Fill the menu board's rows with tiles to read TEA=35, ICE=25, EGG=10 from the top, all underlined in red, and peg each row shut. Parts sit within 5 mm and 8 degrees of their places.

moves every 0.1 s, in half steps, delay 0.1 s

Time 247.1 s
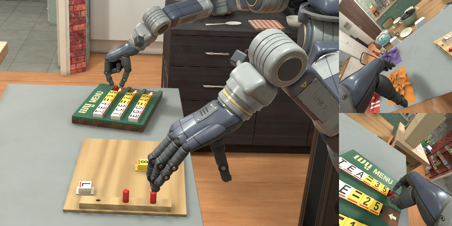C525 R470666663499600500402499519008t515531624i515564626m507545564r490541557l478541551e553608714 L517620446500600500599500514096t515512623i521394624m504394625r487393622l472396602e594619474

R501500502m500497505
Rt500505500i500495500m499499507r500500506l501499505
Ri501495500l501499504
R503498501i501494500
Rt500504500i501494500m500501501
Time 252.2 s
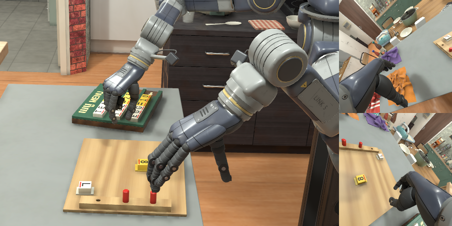C525 R480657575499600499425499434013t515527624i515568626m506544574r490540566l478539559e508604672 L517620446500600500599500514096t515512623i521394624m504394625r487393622l472396602e594619474

R513504389500466500500e478494404
R513504389498466501500e486496406
R514506390498466501500e495504405
R514508390497466499500e502506398
R513510389497466499500e512506394
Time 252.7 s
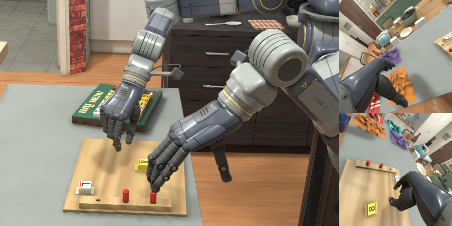C525 R484659543500600500451500413013t515527624i515568626m506544574r490540566l478539559e503603645 L517620446500600500599500514096t515512623i521394624m504394625r487393622l472396602e594619474

R511508392498468501500
R511512407498472501500
R509514427498478501500
R505514456498486501500
R503512479498492501500
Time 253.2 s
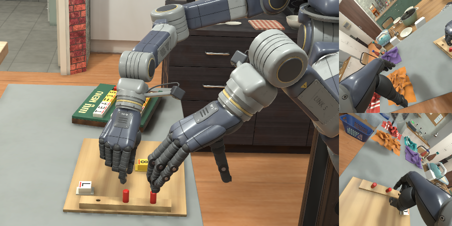C525 R487662515500600499477500403013t515527624i515568626m506544574r490540566l478539559e510605617 L517620446500600500599500514096t515512623i521394624m504394625r487393622l472396602e594619474

R501508494
R501504502
hold
R502500503
hold
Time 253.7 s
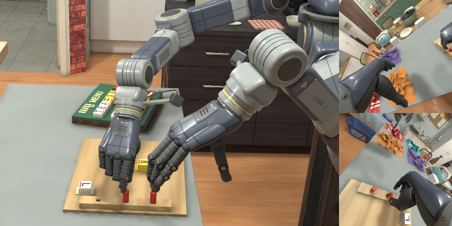C525 R487664512500600499481499402013t515527624i515568626m506544574r490540566l478539559e512607613 L517620446500600500599500514096t515512623i521394624m504394625r487393622l472396602e594619474

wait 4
R502498503
hold
hold
R501510504
R501522504
R502524503
R501518502t500503500i500497500
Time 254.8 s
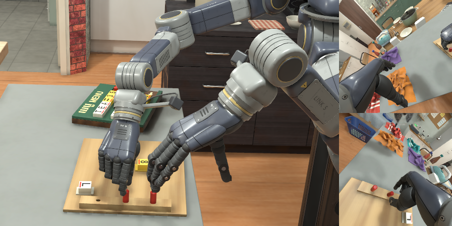C525 R487667512500600499480499402013t515527624i515568626m506544574r490540566l478539559e512608613 L517620446500600500599500514096t515512623i521394624m504394625r487393622l472396602e594619474

R501510502i500496500
R504504502498500501500t500503500i500496500
Rt500503500i500496500
R502500503t500503500i500496500
Rt500503500i500496500
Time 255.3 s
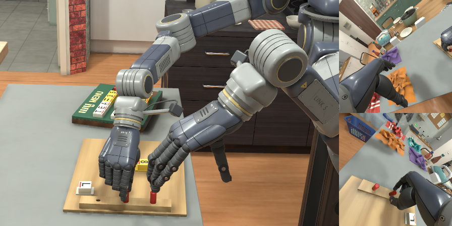C525 R487670512500600498481498402008t515531624i515564626m506544574r490540566l478539559e513610613 L517620446500600500599500514096t515512623i521394624m504394625r487393622l472396602e594619474

Rt500503500i501496500
Rt500503500i501496500
Rt500503500
Rt500502499i500496498
Rt501506498i501492497m500500498r500501498l501500499
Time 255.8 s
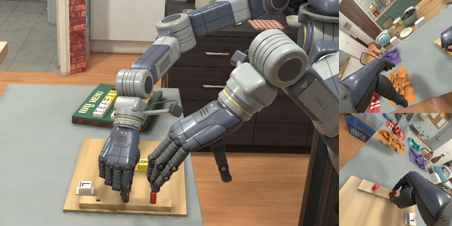C525 R487670512500600498480498402002t515534624i516560626m506544574r490540566l478539559e513610613 L517620446500600500599500514096t515512623i521394624m504394625r487393622l472396602e594619474

Rt501510497i502488496m500500497r500500497l501500497
Rt501511497m500500497
Rm500500497r500500497
Rm500500497r500500497l501500498
R502494503m500500497l501501498
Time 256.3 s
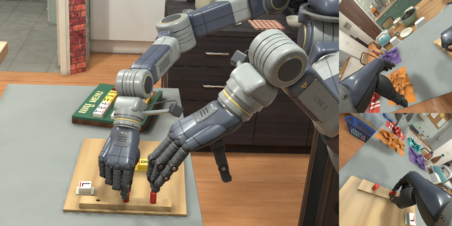C525 R487670512500600498480498402001t515534624i516558626m506544571r491540563l479539556e513610613 L517620446500600500599500514096t515512623i521394624m504394625r487393622l472396602e594619474

R502478503m500500497r500500497l500500498e494484499
R502458506500498500500m500500497l500500498e491474504
R501442516500496500500m500500497r499500497l500500498
R502436532500492500500
R501452559500482500500m500500497r500501498l500501498
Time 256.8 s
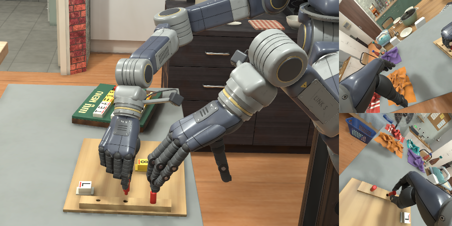C525 R487662513500600498482498402001t515534624i517558626m506544566r490540559l479540553e510606615 L517620446500600500599500514096t515512623i521394624m504394625r487393622l472396602e594619474

R499472587500474500500e475504574
R499484608500468500500e479514592
R498488621502464499500t502511496m500501499r499501499l500501499e488518599
R499490625501462497500e496516596
R500490627501460497500
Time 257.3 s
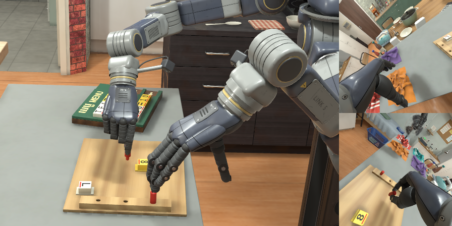C525 R486654537499600498507498400001t515534624i517558626m506544563r490541557l479541551e504607638 L516620446500600500599500514096t515512623i521394624m504394625r487393622l472396602e594619474

R500492627500460500500t502510497r500502500
R499494625500462500500e512512576
R499496625502462499500e513504568
R499498625502460499500e516504561
R499500625501460497500e518502557
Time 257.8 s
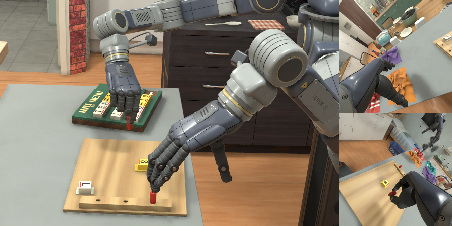C525 R485652572500600498542498409002t515534624i517558626m506545563r490543556l478542551e507611662 L517620446500600500599500514096t515512623i521394624m504394625r487393622l472396602e594619474

R500500627501462497500e518500553
R498502628502462499500e519496550
R497504626502460499500e518492546
R499504625502460499500e517490541
R499506625502462499500e517482541
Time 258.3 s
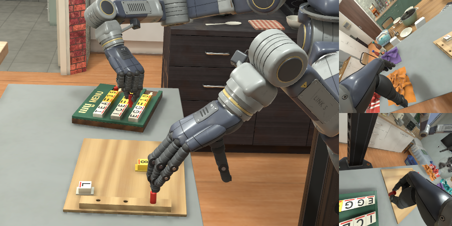C525 R484652606501600498572498430002t515534624i517558626m506545563r490543556l478542551e513610678 L517620446500600500599500514096t515512623i521394624m504394625r487393622l472396602e594619474

R497508626502462499500e514458543
R499510625500462500500e510434544
R499510625500462500500e508420538
R498512621502464499500e506434524
R498518606502468499500e507460514
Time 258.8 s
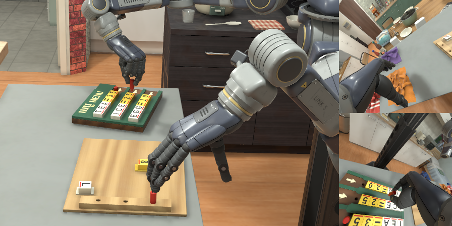C525 R483655640501600499592499461002t515534624i517558626m506545563r490543556l478542551e517597691 L517620446500600500599500514096t515512623i521394624m504394625r487393622l472396602e594619474

R498526585500474500500e507486510
R500532555500482500500e501504502
R501534528500490500500e502512499
R502530513
R502522503
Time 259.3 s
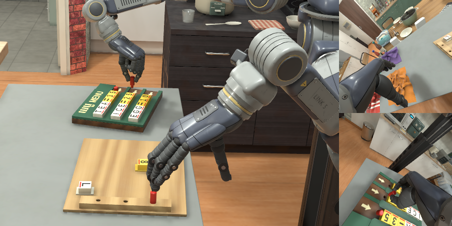C525 R482662660502600499598498481002t515534624i517558626m506545563r490543556l478542551e519593694 L516620446500600500599500514096t515512623i521394624m504394625r487393622l472396602e594619474

R502510499
hold
hold
hold
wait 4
R501506497
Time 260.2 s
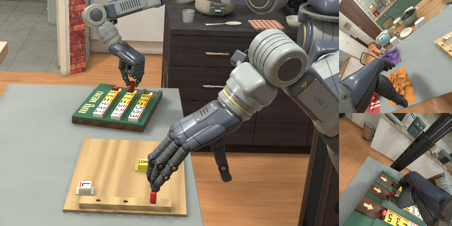C525 R482665660502600499598498481002t515534624i517558626m506545563r490543556l478542551e519595693 L517620446500600500599500514096t515512623i521394624m504394625r487393622l472396602e594619474

R499512496503500501500
R502514499
R503514501500500500500
R501512502t503510497r500500499
R501508502
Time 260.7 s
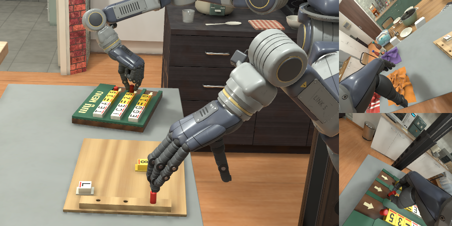C525 R482669660502600500598498481002t516534624i517558626m506545563r490543556l478542551e518597692 L516620446500600500599500514096t515512623i521394624m504394625r487393622l472396602e594619474

R501508502
R503508501
R503508501
R501508502
hold
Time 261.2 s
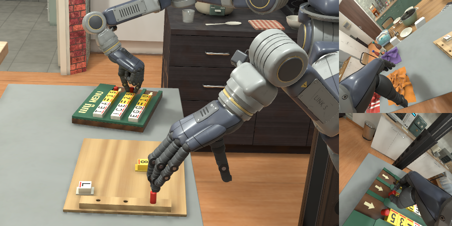C525 R482671660502600500598499481002t517534624i517558626m506545563r490543556l478542551e518598692 L517620446500600500599500514096t515512623i521394624m504394625r487393622l472396602e594619474

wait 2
R501502502t500505499i500495499
R503498501t499500500i500499500
R503490501t500498500i500501500
R501482502t500497500i500502500
R497474502t501497500i500504500
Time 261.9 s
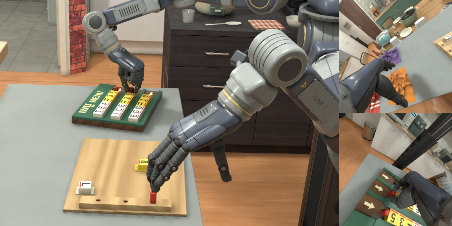C525 R482670660502600500598499481004t516533624i516559626m506545563r490543556l478542551e518598692 L516620446500600500599500514096t515512623i521394624m504394625r487393622l472396602e594619474

R494474502t501497500e494482494
R497484499t500499500i500504499m500500501r500500501l500500501
R500494500t499499500i499503499m500499505r500498504l500499503
Rm500499504r500499504l501497504
Rt498503500i499496500m500499510r500498509l501498508
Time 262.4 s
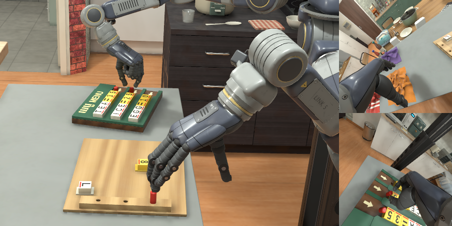C525 R480665660502600500598499481009t517530624i516564625m506545564r490542557l478541552e518595692 L517620446500600500599500514096t515512623i521394624m504394625r487393622l472396602e594619474

Rt499504500i500496500
Ri500496500
Rt500503500i501495500
Rt500503500
Ri501495500
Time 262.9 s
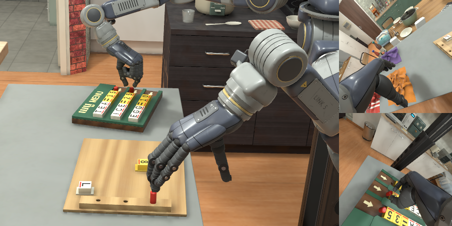C525 R480665660502600500598499481003t515534624i516561625m506543574r490540566l479539559e518595692 L517620446500600500599500514096t515512623i521394624m504394625r487393622l472396602e594619474

Rt499503500i500495500
Rt499503500i500495500
Rt500503500i501495500
Rt500503501
Rt500503500
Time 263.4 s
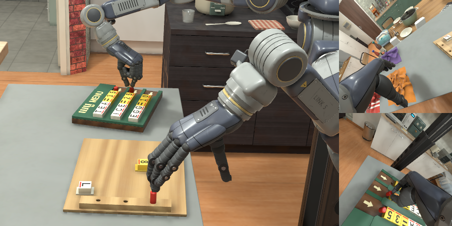C525 R480665660502600500598499481000t515538624i516553626m506544574r490540566l479539560e518595692 L517620446500600500599500514096t515512623i521394624m504394625r487393622l472396602e594619474

R503502501t500504500
R503506501t500504498i500495498
R501512502t501508497i501490496m500500498r500500498l500500498
R501516502t501506498i501491497m500500497r500500497l501500497
R501520502t501504499i501495499m500500497r500500497
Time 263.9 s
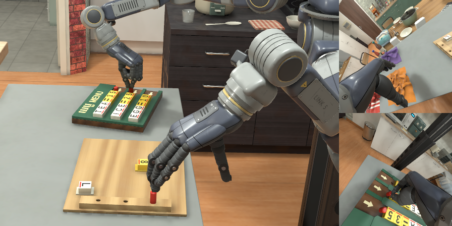C525 R480667659502600500598498481000t515540624i517550625m506544574r490540566l479539559e518596692 L517620446500600500599500514096t515512623i521394624m504394625r487393622l472396602e594619474

R499524503t501505499m500500497r500500497l501500497
R498524504t501507498i501494498m500500497l500501498
Rt501510497i501493498m500500497r500501498
Rt501512496i501492497m500500497r500501498l500501498
Rt502513496i502491496m500500497r500501497
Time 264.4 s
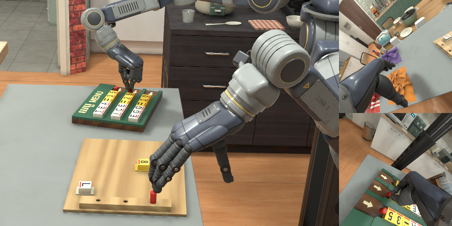C525 R481668659502600500598498481000t514538625i517548625m506544569r490540561l479540555e517597691 L517620446500600500599500514096t515512623i521394624m504394625r487393622l472396602e594619474

R496520505t502513496i502489496m500500497l500501498
R498510504m500500497r499501497l500501498
R499498506
R499490506t501506498i500495498m500500501r500500501l501499501
R500484500t501495499i499509501m500500506r500497503l501499504
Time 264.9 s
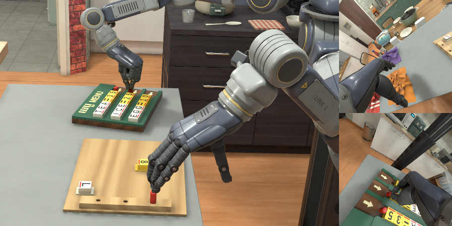C525 R480667659502600500598498481000t514540624i517550625m507544564r490542557l478541552e517597691 L516620446500600500599500514096t515512623i521394624m504394625r487393622l472396602e594619474

R504476488500502500500t501488500i498515500r500499507l501498506e496484498
R507470474500506500500t500488500i498516500m500500506r500500505l500499505e496482498
R509474448500510500500i499510500m500500502r500500504l500499504e496492493
R513482425498516501500m500500502r500500502e488500486
R514488405500520500500t500499500m500500502r500500502e486504478
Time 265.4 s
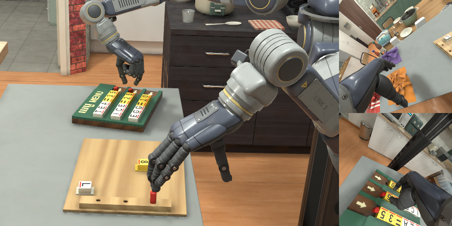C525 R481661653502600500597498477011t515528624i515565625m507544572r490540564l479539559e517594691 L517620446500600500599500514096t515512623i521394624m504394625r487393622l472396602e594619473

R516490394500522500500e481508472
R519490390498522501500m500500502e479510468
R519490390498522501500e481510467
R519490390500524500500e475506459
R519492390499524498500e475504454
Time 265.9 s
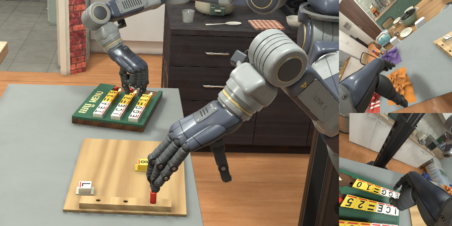C525 R485658624501600500591499458012t515527624i515566626m507543574r490540566l479539560e512595684 L517620446500600500599500514096t515512623i521394624m504394625r487393622l472396602e594619474

R517494391498524501500e479510454
R517496391498522501500e479506449
R517498391498522501500e479502447
R517498391498524501500e480506441
R517498391498524501500e484502439
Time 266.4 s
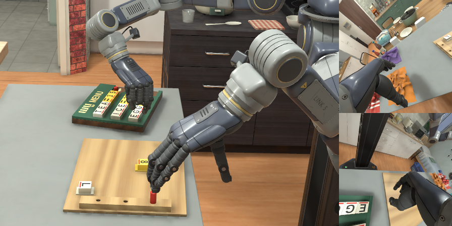C525 R490657592502600500579499439012t515527624i515566626m507543574r490540566l479539560e506596670 L517620446500600500599500514096t515512623i521394624m504394625r487393622l472396602e594619473

R517502391498524501500e484506429
R517504391498522501500e488506427
R515504392498522501500e491502424
R515504392498524501500e494498418
R517504391498524501500
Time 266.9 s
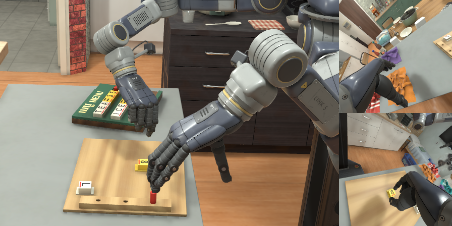C525 R495658561502600500563499423012t515527624i515566626m507543574r490540566l479539560e502597650 L517620446500600500599500514096t515512623i521394624m504394625r487393622l472396602e594619474

R517506391498522501500
R517510391499522503500e513502407
R515510392499524503500e520498406
R515510395498524501500e528502408
R514514409498520501500e532508414
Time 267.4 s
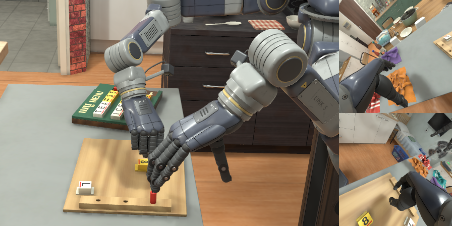C525 R499660529501600499545499411012t515527624i515566626m507543574r490540566l479539560e505597625 L517620446500600500599500514096t515512623i521394624m504394625r487393622l472396602e594619474

R510514429499516503500e533508426
R506514455499510503500
R503512479498506501500
R501508494
R501506502
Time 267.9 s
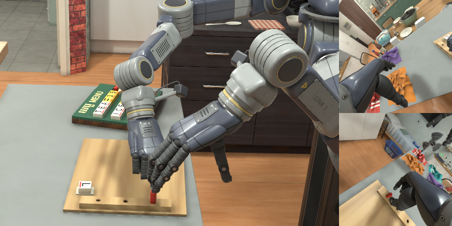C525 R502664512501600499533499405012t515527624i515566626m507543574r490540566l479539560e512599609 L517620446500600500599500514096t515512623i521394624m504394625r487393622l472396602e594619474

hold
hold
hold
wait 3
R502498506
hold
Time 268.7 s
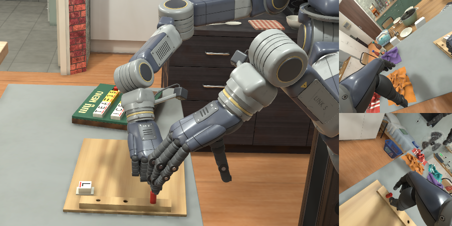C525 R502665511501600499532498405012t515527624i515566626m507543574r490540566l479539560e512599609 L517620446500600500599500514096t515512623i521394624m504394625r487393622l472396602e594619474

R502498503
hold
R503500501
R502510503
R502520506
